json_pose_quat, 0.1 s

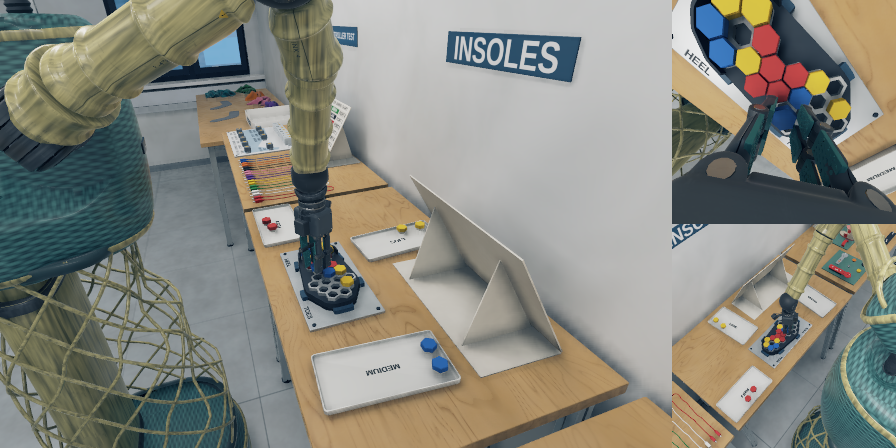R 546 -221 90, 0 -1 -100, 47 -88 1, 29. Base. Camera 329 -1034 641, 28 84 -47, 94 -34 -4
{"arm": {"position": [0.546, -0.221, 0.090], "rotation": [0.004, 0.970, 0.243, -0.002], "gripper": 0.029}, "base": [0.000, 0.000, 0.000]}

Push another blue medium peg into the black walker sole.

{"arm": {"position": [0.546, -0.222, 0.081], "gripper": 0.018}}
